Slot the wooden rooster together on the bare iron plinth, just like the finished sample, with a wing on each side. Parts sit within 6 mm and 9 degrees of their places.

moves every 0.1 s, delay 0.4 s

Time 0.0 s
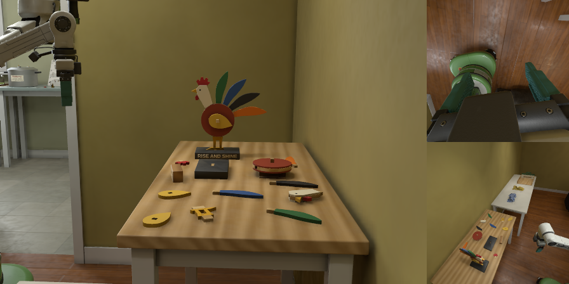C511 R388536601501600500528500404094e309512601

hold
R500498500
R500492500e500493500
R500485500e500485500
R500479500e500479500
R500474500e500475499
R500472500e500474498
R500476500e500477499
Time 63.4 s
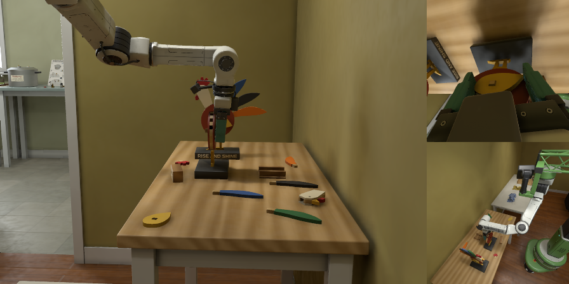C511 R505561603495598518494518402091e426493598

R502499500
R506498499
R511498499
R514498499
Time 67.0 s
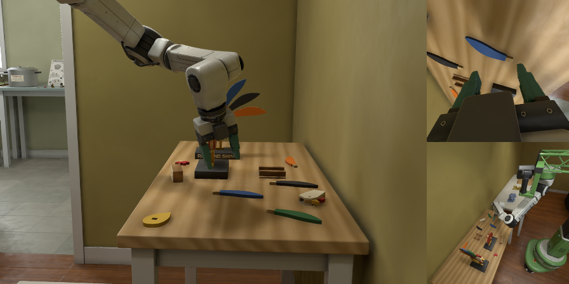C511 R504567535519592533407528478066e452493586

R477504472507517503500
R476503473507517503500
R475502474507517503500
R474502475508517504500
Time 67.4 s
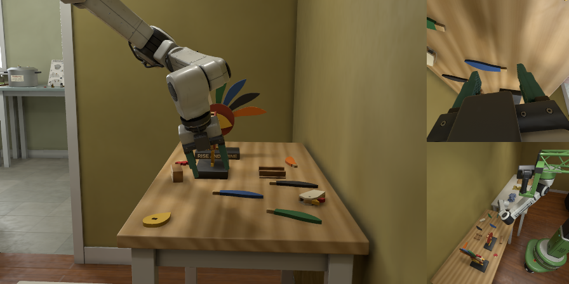C511 R496569522524590536403524506066e460494578

R473503477508517504500
R473504477508516504500
R473506478509516504500
R474510478509516504500
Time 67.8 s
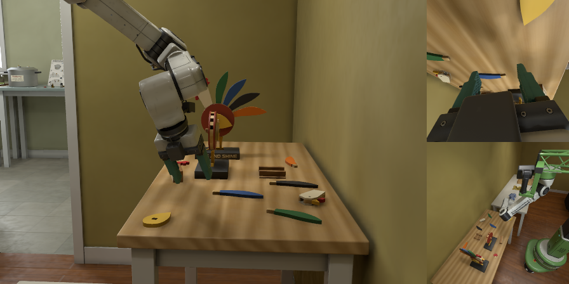C511 R485570511530587539407517532066e468496568

R476514480508515504500
R482518486506512503500
R489519492504508502500
R495513496
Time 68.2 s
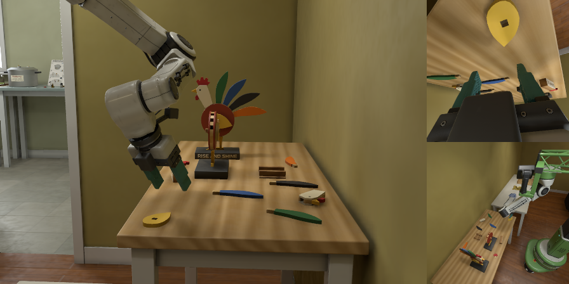C511 R474573501535584542417507556066e474500554

R498504499501501500500
R500500500
hold
hold
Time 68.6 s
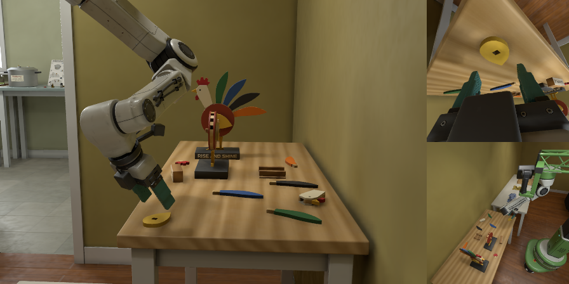C511 R469580497538582543425500566066e474504545

R500508500
R501517500499500501500
R500518500
R500513500
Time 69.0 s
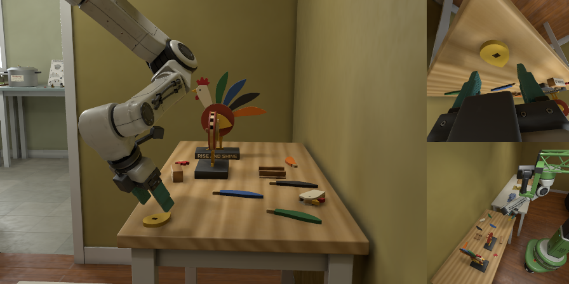C511 R469580497538582543425500566066e474504545

R500509500
R500506500
hold
hold
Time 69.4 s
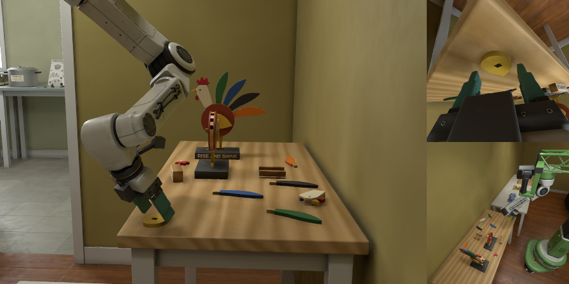C511 R469587497537582543425500566066e473506544

hold
R500500500500500500460
R500500500500500500460
R500499500500500500460
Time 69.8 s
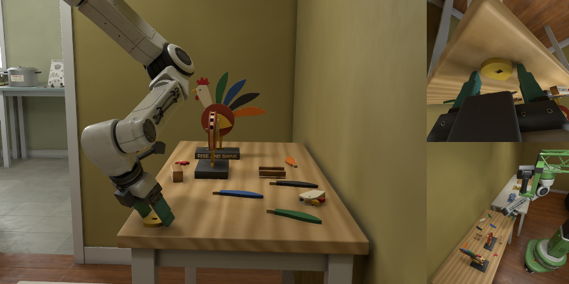C511 R469589497537582543425500566066e472507544

hold
R500500500500500500460
R500500500500500500460
R500500500500500500490
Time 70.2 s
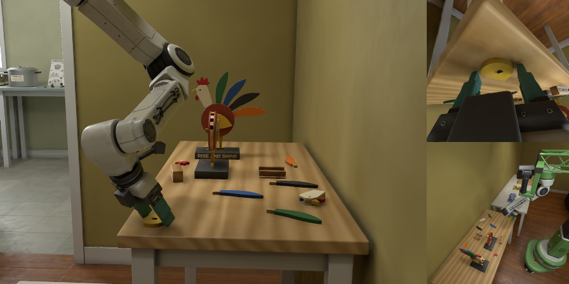C511 R469589497537582543425500566063e472507544

R500500500500500500490
R500497500500500500490
R500491500
R500485500
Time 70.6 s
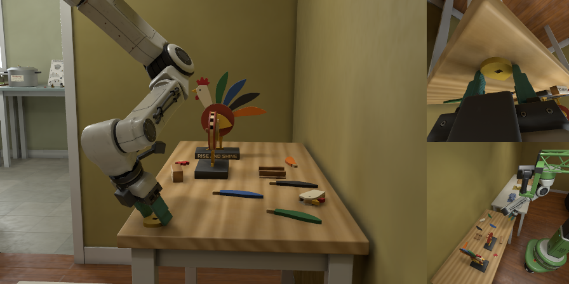C511 R469588497537582543425500566050e472507544

R500482500
R500484500
hold
hold
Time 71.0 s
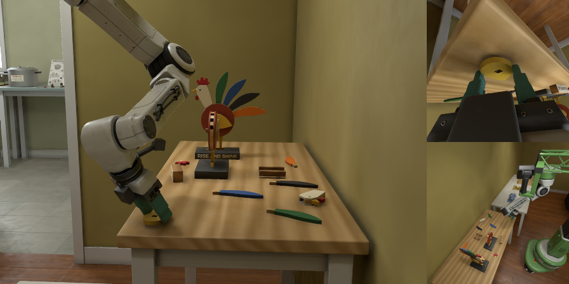C511 R469585497537582543425500566050e473506545

hold
hold
hold
R502488503498498498500
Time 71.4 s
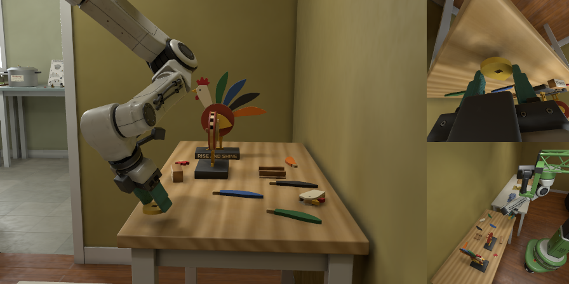C511 R469581497537582543425500566050e474504545

R504477507496496495500
R506476510493493492500
R508482512490490490500
R510487515489489490500
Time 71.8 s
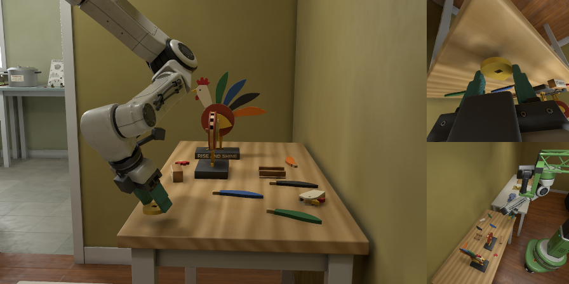C511 R469579497538582542424501565050e474504546

R511489517488489490500
R511491517488490490500
R511492518488490490500
R511494518487489490500
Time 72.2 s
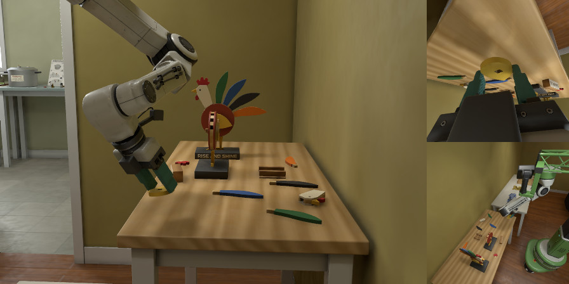C511 R473571502543582537418520554050e473499557

R510495518487489491500
R510495518487490491500
R510495519486490491500
R509495520486490492500
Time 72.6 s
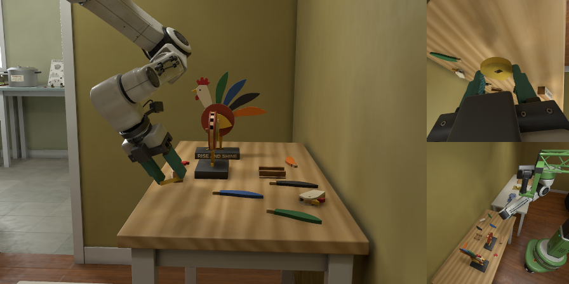C511 R477568510551581529415540534050e467495571

R508496520486490493500
R506496520485490493500
R505497521485490493500
R505497521485490493500
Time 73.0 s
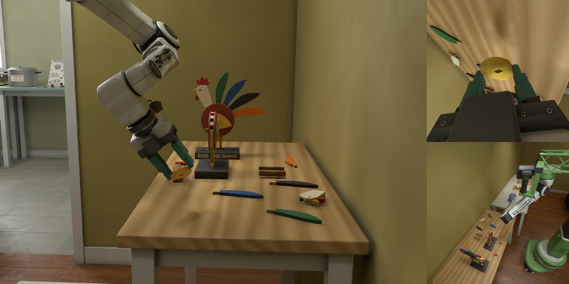C511 R482566518557579521418556512050e458490584

R505497520485491494500
R504497521484491494500
R502497521484491495500
R501497521484491495500
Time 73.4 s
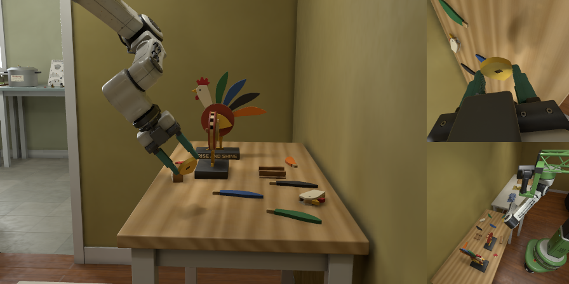C511 R484565527563577512424564486050e444484596

R501498521484491495500
R500498522484491496500
R500498522483491496500
R499499521483492496500
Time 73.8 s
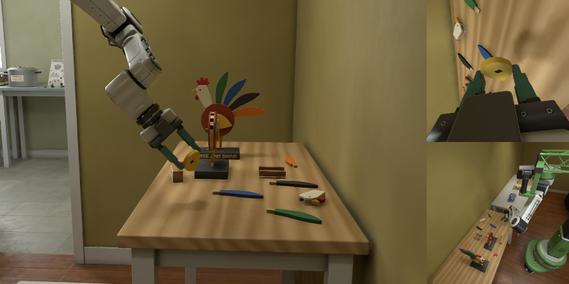C511 R485563536568573504433563461050e427478605

R498499520483492497500
R498499521483492498500
R498498521483492498500
R497499521483493498500
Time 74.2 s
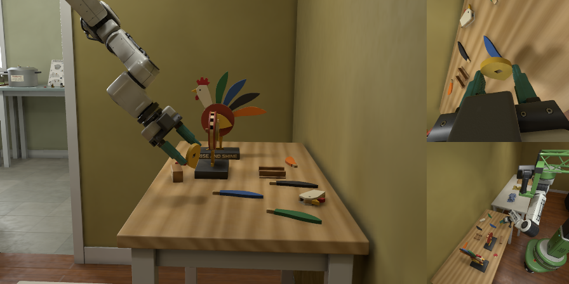C511 R485563545572569495444555438050e410474609

R497499521482493498500
R497498521482493498500
R497498521482493499500
R497499521482493500500
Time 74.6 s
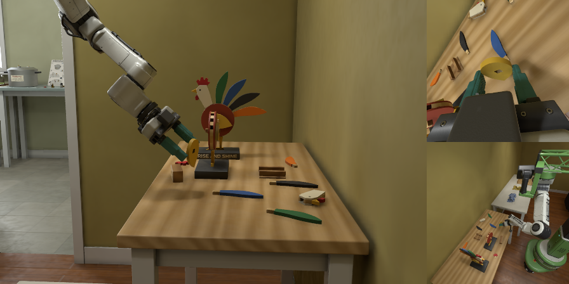C511 R484563554575564487453538420050e394471609

R498499521482494500500
R498498521482494500500
R498498521482494500500
R498499521482494501500
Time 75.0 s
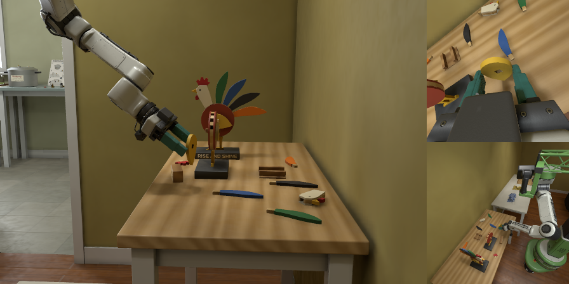C511 R483562563578558478463515408050e383470607

R498499521482495501500
R498498522482496501500
R498498521481496502500
R498498521481496503500
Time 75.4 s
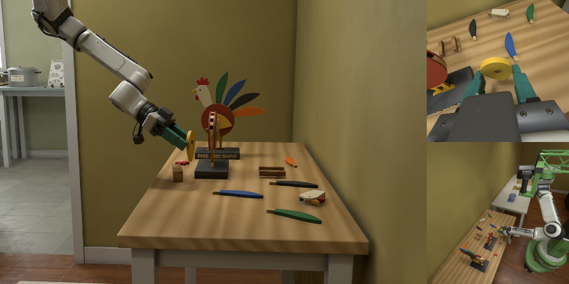C511 R482562572580552471472490405050e379470606

R498498521482496503500
R499498521482496503500e506503501
R499499521481496503500
R499499521481497503500
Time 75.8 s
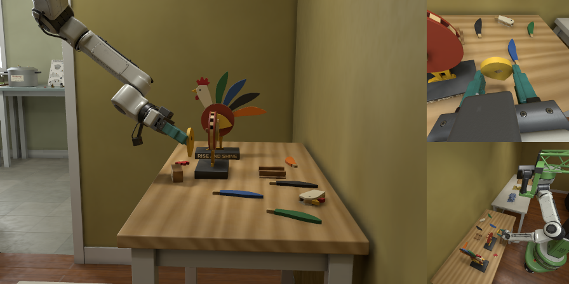C511 R481561581581545462478463410050e380469606

R500498521482497504500
R501497521482498504500
R502498520483498504500
R502499512489499503500
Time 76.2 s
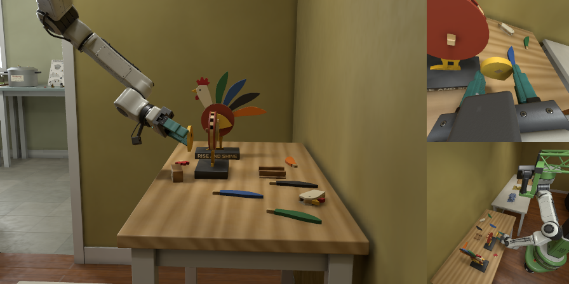C511 R480560591581537455485438423050e384470607

R501499504
hold
hold
hold
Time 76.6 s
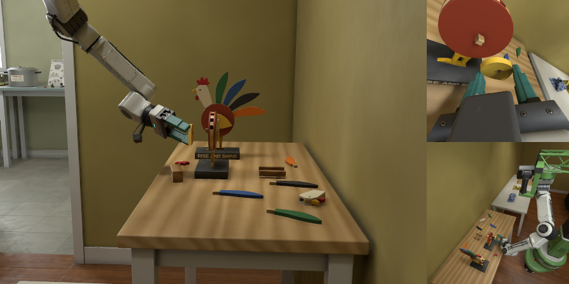C511 R481559598581531449491422439050e390472608

R503499508493499502500
R508498515486499504500e513513498
R514498514485499504500e516515497
R516499509488499504500
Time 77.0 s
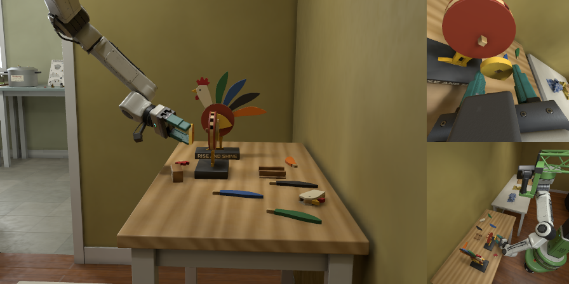C511 R481559598581531449491421439050e391472608

R513499505493500502500
R508500503497500501500
hold
R501499500499500500500
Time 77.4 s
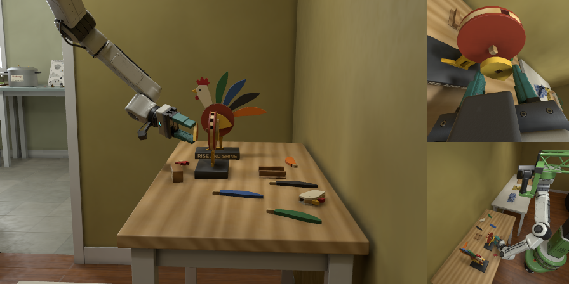C511 R486559604580525445497411455050e398477607

hold
hold
R502500500
R504499500500501501500
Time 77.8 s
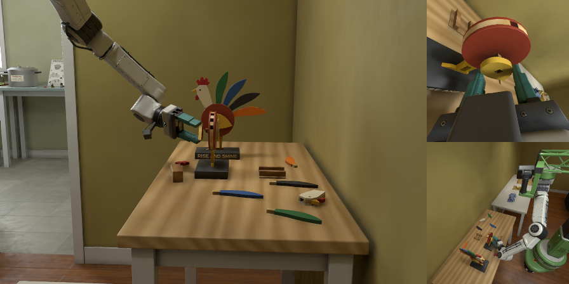C511 R488559605579524444498409458050e400478607

R505499500
R504499500
R502500499
hold
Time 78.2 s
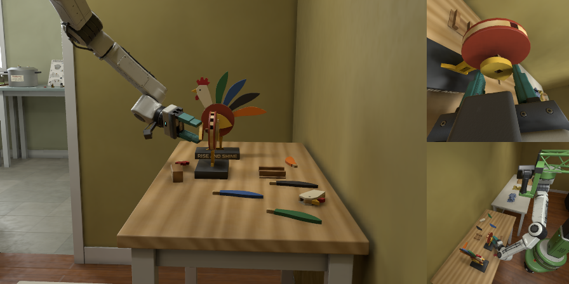C511 R489559604579524443498409459050e401478607

R500500500
hold
hold
R502499500500501500500
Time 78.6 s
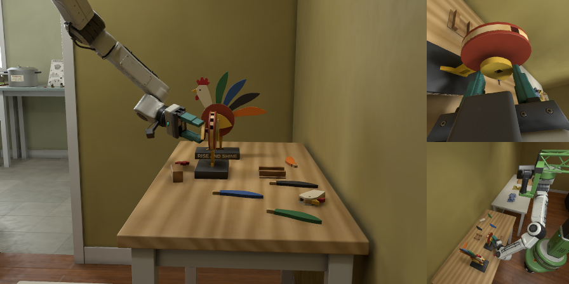C511 R490558604579524443498409459050e402478607

R503500500
R503500500
R503500499
R504500499
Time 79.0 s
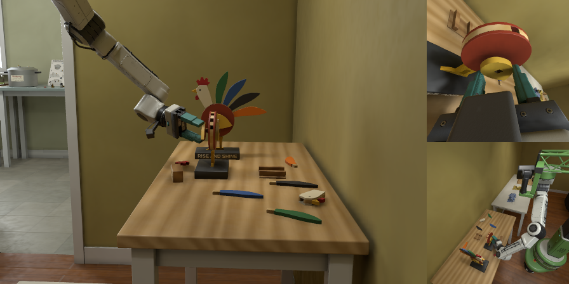C511 R491558605578524443498409459050e403478607

R504500499
hold
R501500500
hold
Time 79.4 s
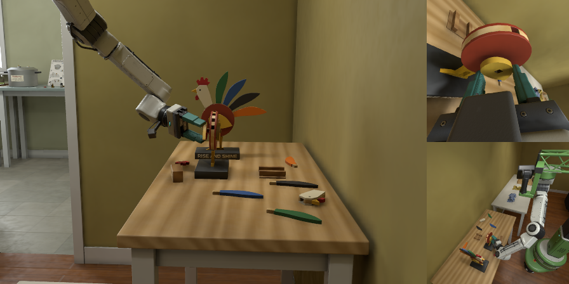C511 R492558604578524442498409459050e404478607

hold
hold
hold
R502499499500500505500
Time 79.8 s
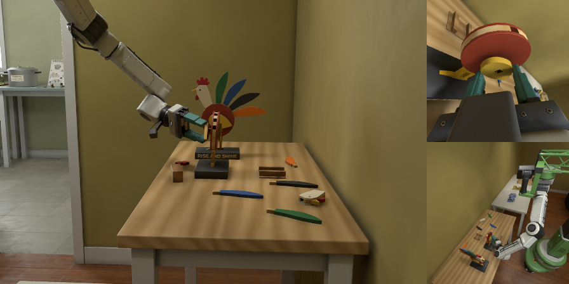C511 R493558604578524442497409459050e405478607

R503498499501499510500
R503498499501499510500
R503499499500499506500
hold
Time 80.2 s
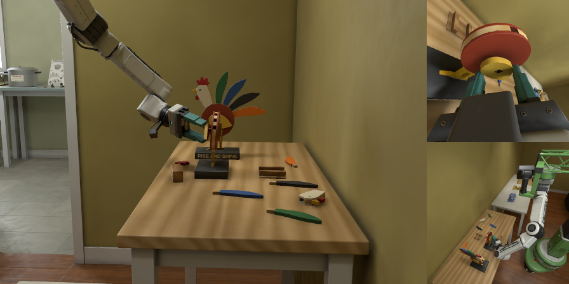C511 R493558604578526443500409459050e405477608

R502499500
R501499501
R501499501
R501499500
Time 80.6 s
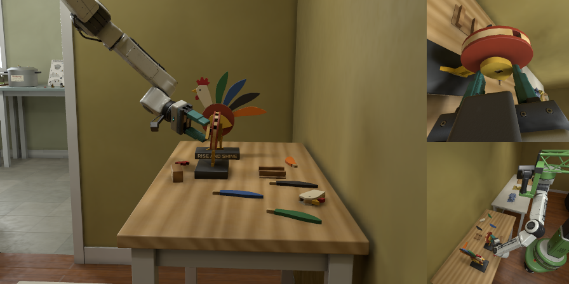C511 R494558604575534444509410458050e407471610

R501499499
hold
hold
hold
